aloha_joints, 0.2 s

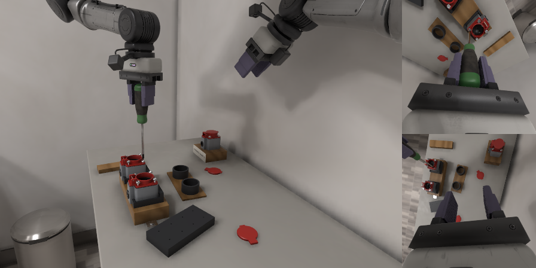R joints -19 37 -16 132 50 -62 -34, 294 -176 346, 29 60 -74, 91 -42 1, 50. L joints 50 26 -116 123 34 -80 -77, 199 75 258, 1 0 -100, 15 99 0, 29. Torso joints 691. Base. Camera -353 -271 372, 91 30 -30, 33 -94 4
[0.867, 0.461, -2.025, 2.155, 0.597, -1.395, -1.348, 0.31, -0.336, 0.654, -0.275, 2.305, 0.869, -1.091, -0.592, 0.53, 0.691, 0.000, 0.000, 0.000]

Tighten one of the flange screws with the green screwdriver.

[0.730, 0.508, -1.870, 2.154, 0.555, -1.479, -0.940, 0.00, -0.336, 0.653, -0.275, 2.303, 0.868, -1.090, -0.592, 0.53, 0.691, 0.000, 0.000, 0.000]
